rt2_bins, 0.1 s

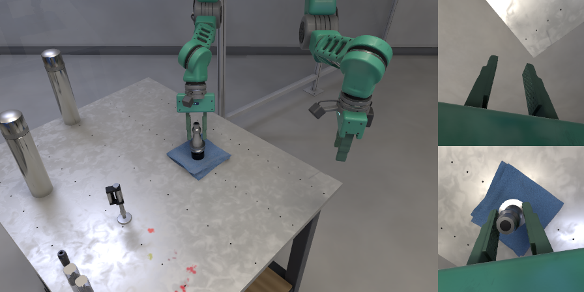R 333 63 76, 29 31 -91, 73 -68 0, 34. L 222 459 197, 0 0 -100, -82 -58 0, 40. Base. Camera 894 720 770, -54 -54 -64, -71 71 0

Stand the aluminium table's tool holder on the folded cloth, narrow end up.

0 128 128 129 128 128 128 98 128 128 128 128 128 128 158 128 128 128
